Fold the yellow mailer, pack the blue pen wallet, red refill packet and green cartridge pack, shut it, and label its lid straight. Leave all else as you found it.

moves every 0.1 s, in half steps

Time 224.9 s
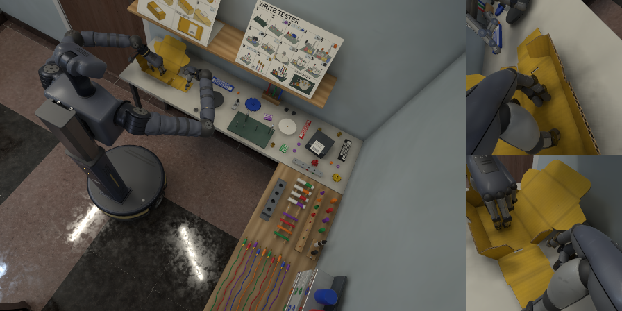C565 R472864537454589499485493599070t515488623i515601625m506543574r490541566l478539559e504831435 L428877558505599510408501540042t515481624i524424625m506425625r490460566l478461560e328820555

R499518508493554529500
R494524509497554532500 Li501484501
R492526509499554532500
R492528511501554533500
R494528509501548529500
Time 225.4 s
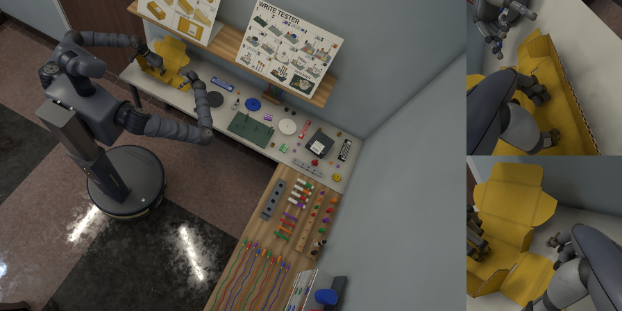C565 R469869539436573526536498593070t515488623i515601625m506543574r490541566l478539559e503834425 L428877558505599510408501540042t515482624i524425625m506425625r490460566l478461560e328820555

R492522509500536524500 Li500484501
R497514508501524516500e493512491
Re497504495
hold
R503504505498500502500
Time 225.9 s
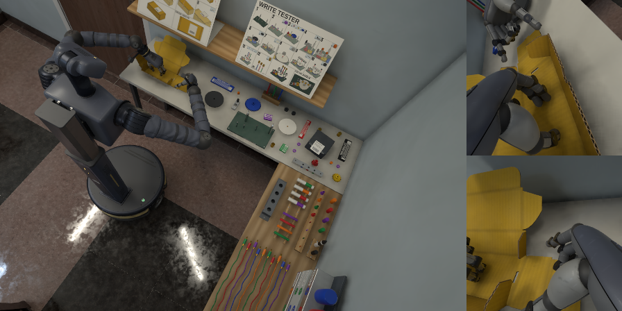C565 R467871540434564539553502585070t515488623i515601625m506543574r490541566l478539559e501837422 L428877558506599509408501540042t515482624i524425625m506425625r490460566l478461560e328820555

Li501484501
hold
hold
hold
R506506503
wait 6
Rt500497499i501508497m500501505r500500501
